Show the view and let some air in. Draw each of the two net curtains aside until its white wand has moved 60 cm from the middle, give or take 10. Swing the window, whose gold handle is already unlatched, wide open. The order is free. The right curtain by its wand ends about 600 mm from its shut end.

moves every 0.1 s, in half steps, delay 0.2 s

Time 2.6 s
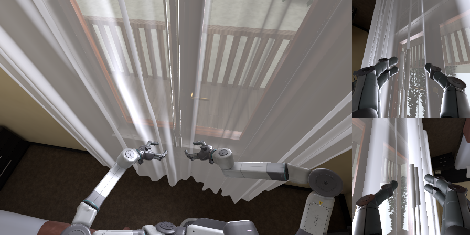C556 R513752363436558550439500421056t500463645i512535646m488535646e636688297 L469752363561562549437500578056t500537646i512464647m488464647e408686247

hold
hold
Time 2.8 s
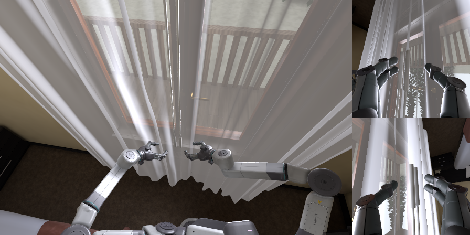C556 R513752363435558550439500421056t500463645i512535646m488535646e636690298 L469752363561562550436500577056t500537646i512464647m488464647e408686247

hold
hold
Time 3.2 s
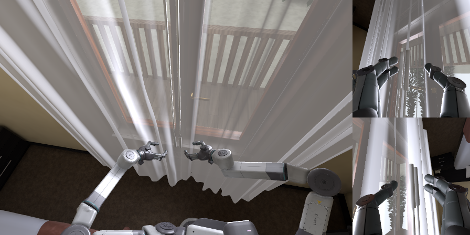C556 R513752363435558550439500421056t500463645i512535646m488535646e636690298 L469752363561562550436500577056t500537646i512464647m488464647e408686247

hold
hold
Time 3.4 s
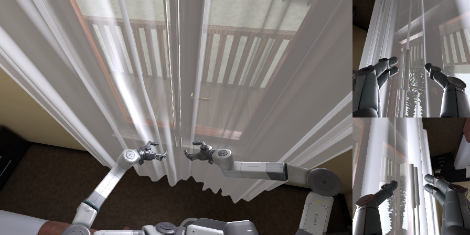C556 R513752363435558550439500421056t500463645i512535646m488535646e636690298 L470752363561562550437500577056t500537646i512464647m488464647e408686247

R496498501t500502500i500499500m500499500
R489498506t500505500i500495500m500495500
R477498517
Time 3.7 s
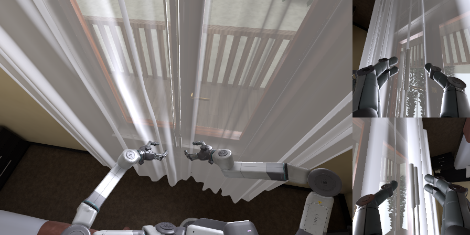C556 R513752363435558550439500421056t500463645i512535646m488535646e636690297 L470752363561562550437500577056t500537646i512464647m488464647e408686247

R468498523t500505500i500495500m500495500
R461498530t500505500i500495500m500495500
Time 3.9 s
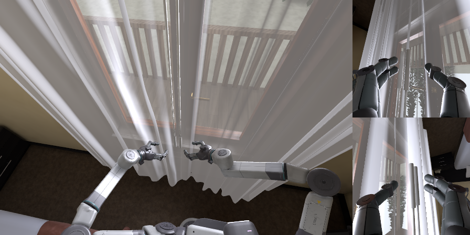C556 R512752364435558550439500421053t500465645i512534646m488534646e635690298 L470752363561562550437500577056t500537646i512464647m488464647e408686247

R458498533500498502500t500505500i500495500m500495500
R461498529t500505500i500495500m500495500
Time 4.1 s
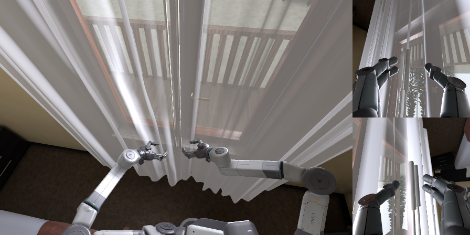C556 R508752366435558550439500421047t500467645i512531646m488531646e631690299 L470752363561562550437500577056t500537646i512464647m488464647e408686247

R473498520t500505500i500495500m500495500
R484496510t500505500i500495500m500495500
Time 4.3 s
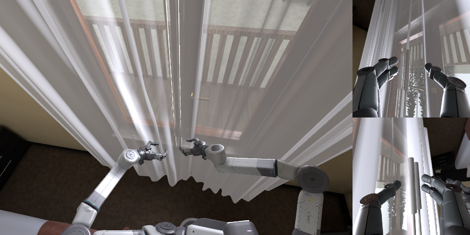C556 R504752370435558549439500420041t500471646i512528646m488528646e625690301 L469752363561562550437500577056t500537646i512464647m488464647e408686247

R495496503t500505500i500495500m500495500
R500496500t500505500i500495500m500495500
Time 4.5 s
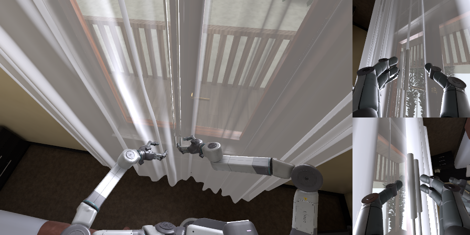C556 R500752373434557549440499420035t500474645i512525646m488525646e621690302 L469752363561562550437500577056t500537646i512464647m488464647e408686247

Rt500505500i500495500m500495500
Rt500505500i500495500m500495500
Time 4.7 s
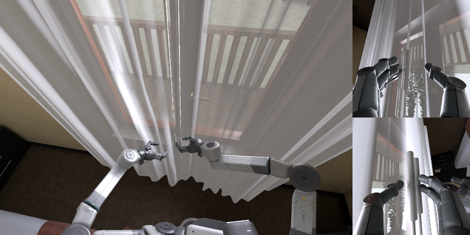C556 R499752373434557549440499420029t500477645i512522646m488522646e620690302 L470752363561562550437500577056t500537646i512464647m488464647e408686247

Rt500505500i500495500m500495500
R507498494t500505500i500495500m500495500
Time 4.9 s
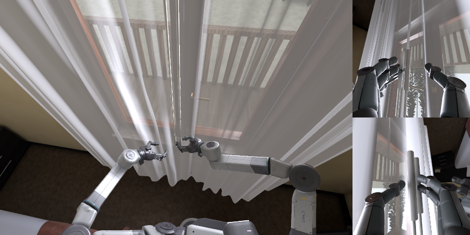C556 R499752374434557549440499420023t500480645i512520646m488520646e620690302 L470752363561562550437500577056t500537646i512464647m488464647e408686247

R515498493t500505500i500495500m500495500
R534496489t500501500i500499500m500499500
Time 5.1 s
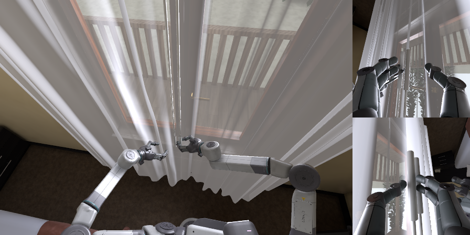C556 R499752374434557549440499420017t500483645i512517646m488517646e620690302 L470752363561562550437500577056t500537646i512464647m488464647e408686247

R556496482t500509496i500494497m500494497
R581496475t500517491i500487494m500487494
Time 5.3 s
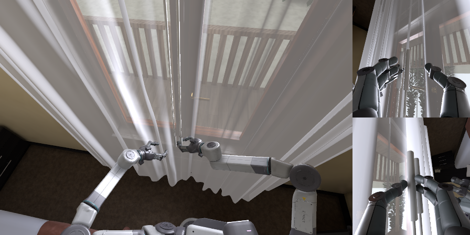C556 R500752373434557549440500420014t500484646i512515647m488515647e621690302 L469752363561562550437500577056t500537646i512464647m488464647e408686247

R596496470t500523488i500483492m500482492
R608496467
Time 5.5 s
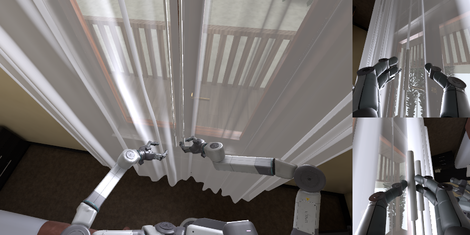C556 R505752372435557549439500420013t500484646i512515647m488515647e627690301 L469752363561562550437500577056t500537646i512464647m488464647e408686247

R605498466e580490453
R568500476e550490465 L501496496e492514502
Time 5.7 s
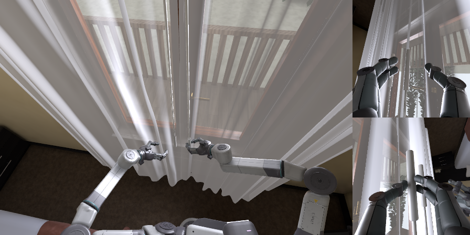C556 R515752369434557550439500420011t500486645i512514646m488514646e636690298 L470752363561562550437500577056t500537646i512464647m488464647e408686247

Ri500484494 Le484528499
Le480536500
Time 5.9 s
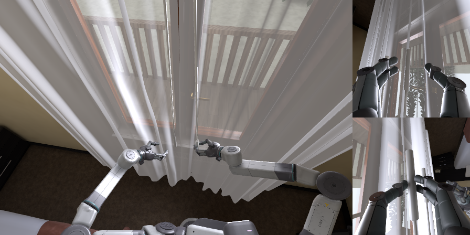C556 R526752366434557550439500420011t500486645i512514645m488514646e645689293 L470751363561562550437500577056t500537646i512464647m488464647e408686247

R498500500 Le479538498
Le482538500
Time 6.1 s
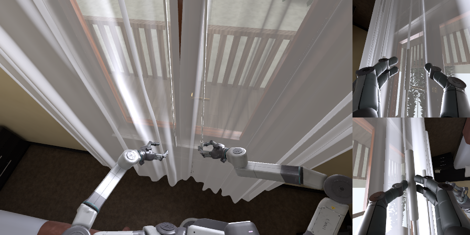C556 R529752365434557549440499420011t500486645i512514645m488514646e648689291 L470751363561562550436500577056t500537646i512464647m488464647e406689247

Le484538501
L505494495500500500500e484540501
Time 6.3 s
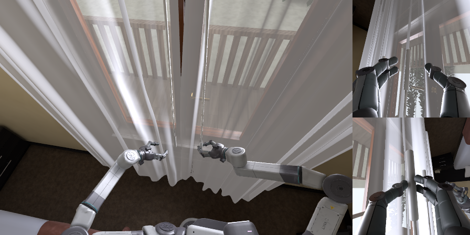C556 R529752365434557549440500420011t500486645i512514646m488514646e647688291 L469752363561562550437500577056t500537646i512464647m488464647e404693246

Le482542502
Le484542503
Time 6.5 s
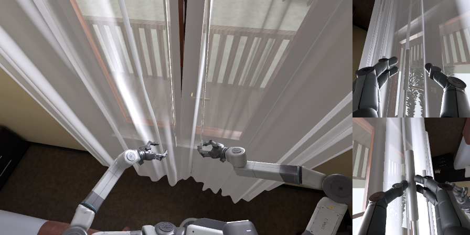C556 R529752365434557549440500420011t500486645i512514646m488514646e647688291 L469751363561562550437500577056t500537646i512464647m488464647e402697246

Le484544503
Le487544505
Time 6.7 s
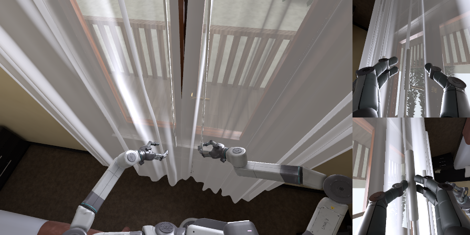C556 R529752365434557549440499420011t500486645i512514646m488514646e647688291 L470751363561562550436500577056t500537646i512464647m488464647e401701246

Le489540506
L504498497e489540506
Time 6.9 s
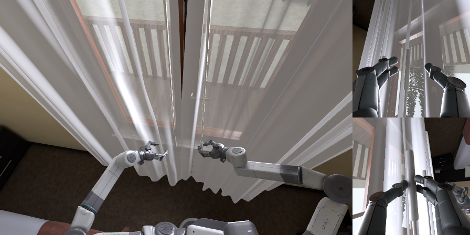C556 R529752365434557549440499420011t500486645i512514646m488514646e647689291 L470752363561562550436500577056t500537646i512464647m488464647e399705246

Le491540506
Le493536508
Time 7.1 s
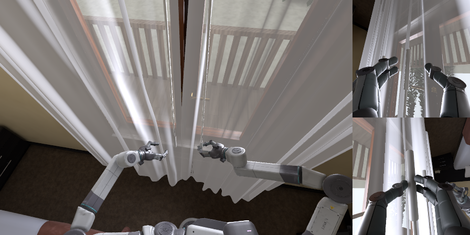C556 R529752365434557549440499420011t500486645i512514646m488514646e647688291 L470751363561562550436500577056t500537646i512464647m488464647e398710246

Le493538508
Le493538506
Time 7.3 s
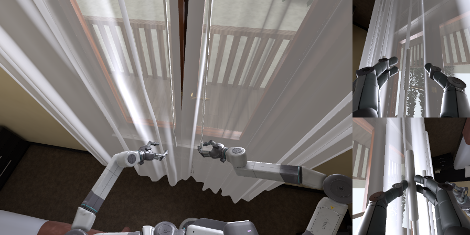C556 R529752365434557549440499420011t500486645i512514646m488514646e647688291 L470751363561562550436500577056t500537646i512464647m488464647e397713247

Le496536509
Le495536505
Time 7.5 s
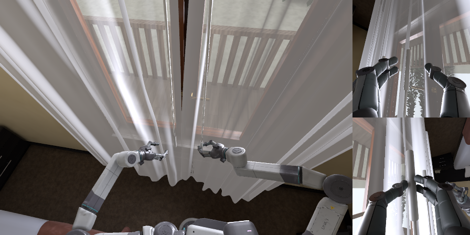C556 R529752365434557549440499420011t500486645i512514646m488514646e647688291 L470752363561562550436500577056t500537646i512464647m488464647e396717247

R523498493 L504496497
R565498480 L504496497500496500500
